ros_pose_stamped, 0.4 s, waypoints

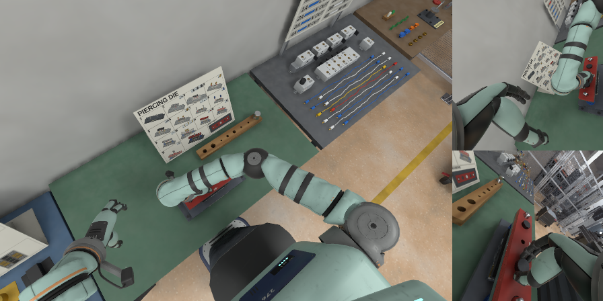R 383 1 986, 1 0 -100, -40 -92 0, 23, tips 13 18 104, 20 53 106, 6 55 105. L 380 224 1290, 0 0 -100, -87 50 0, 66, tips 12 0 104, 20 -79 105, 5 -79 105. Base. Camera 244 64 1844, 24 -27 -93, -60 -80 8
right_pose: {position: {x: 0.3829, y: 0.0007, z: 0.9856}, orientation: {x: -0.979, y: 0.203, z: -0.003, w: 0.001}}
right_gripper: {position: 0.0231}
right_thumb: {thumb_x: 0.0128, thumb_y: 0.0182, thumb_z: 0.1043}
right_index: {index_x: 0.0203, index_y: 0.0526, index_z: 0.1057}
right_middle: {middle_x: 0.0057, middle_y: 0.0551, middle_z: 0.1054}
left_pose: {position: {x: 0.3802, y: 0.2240, z: 1.2900}, orientation: {x: -0.500, y: 0.866, z: 0.002, w: 0.002}}
left_gripper: {position: 0.0659}
left_thumb: {thumb_x: 0.0125, thumb_y: 0.0000, thumb_z: 0.1041}
left_index: {index_x: 0.0199, index_y: -0.0785, index_z: 0.1055}
left_middle: {middle_x: 0.0054, middle_y: -0.0785, middle_z: 0.1053}
base: {forward: 0.0000, left: 0.0000, turn_left: 0.000}

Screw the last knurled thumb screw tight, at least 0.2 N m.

right_pose: {position: {x: 0.3829, y: 0.0024, z: 0.9858}, orientation: {x: -0.820, y: 0.573, z: -0.003, w: 0.005}}
right_gripper: {position: 0.0061}
right_thumb: {thumb_x: 0.0128, thumb_y: 0.0249, thumb_z: 0.1033}
right_index: {index_x: 0.0192, index_y: 0.0494, index_z: 0.1046}
right_middle: {middle_x: 0.0052, middle_y: 0.0502, middle_z: 0.1036}
left_pose: {position: {x: 0.3802, y: 0.2247, z: 1.2898}, orientation: {x: -0.500, y: 0.866, z: 0.002, w: 0.002}}
left_gripper: {position: 0.0656}
left_thumb: {thumb_x: 0.0124, thumb_y: 0.0003, thumb_z: 0.1041}
left_index: {index_x: 0.0199, index_y: -0.0788, index_z: 0.1054}
left_middle: {middle_x: 0.0054, middle_y: -0.0791, middle_z: 0.1053}
base: {forward: -0.0001, left: 0.0000, turn_left: 0.000}
